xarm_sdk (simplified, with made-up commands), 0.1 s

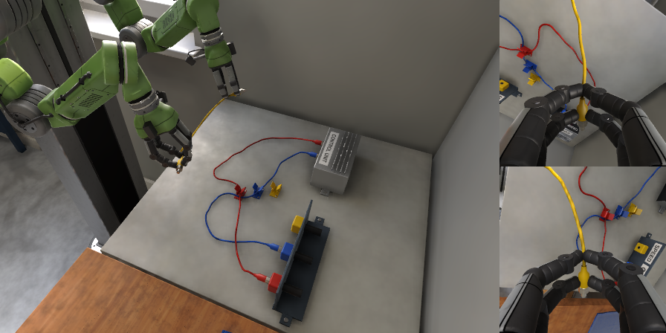R 380 -146 197, 34 6 -94, 86 38 33, 0, tips 18 -6 147, 18 8 146, -18 12 145, -18 -10 144. L 379 148 197, 34 -6 -94, -44 87 -21, 0, tips 19 4 146, 18 -5 146, -18 -11 145, -18 11 145. Base. Camera 744 -602 773, -25 63 -73, 92 39 1
right.set_servo_cartesian([379.9, -145.6, 197.1, 160.5, 4.6, 112.2])
right.set_gripper_position(0)
right.move_thumb(18.5, -5.7, 146.6)
right.move_index(18.4, 7.7, 146.4)
right.move_middle(-18.4, 12.4, 145.0)
right.move_ring(-18.4, -10.3, 144.4)
left.set_servo_cartesian([378.8, 148.1, 196.8, -167.3, 15.5, -150.0])
left.set_gripper_position(0)
left.move_thumb(18.7, 3.9, 145.8)
left.move_index(18.4, -4.9, 145.8)
left.move_middle(-18.4, -11.4, 144.8)
left.move_ring(-18.4, 10.8, 144.9)
base.move(0.0, 0.0, 0.0)

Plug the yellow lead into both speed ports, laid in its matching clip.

right.set_servo_cartesian([379.0, -145.7, 197.3, 160.5, 4.6, 112.2])
right.move_thumb(18.5, 33.2, 116.2)
right.move_index(18.4, -42.2, 100.5)
right.move_middle(-18.4, -35.9, 105.5)
right.move_ring(-18.4, 35.8, 106.4)
left.set_servo_cartesian([378.1, 148.1, 197.1, -167.3, 15.5, -150.0])
left.move_thumb(17.9, -32.5, 116.6)
left.move_index(18.4, 43.6, 99.8)
left.move_middle(-18.4, 35.7, 105.8)
left.move_ring(-18.4, -36.9, 104.7)
base.move(3.1, 0.0, 0.0)
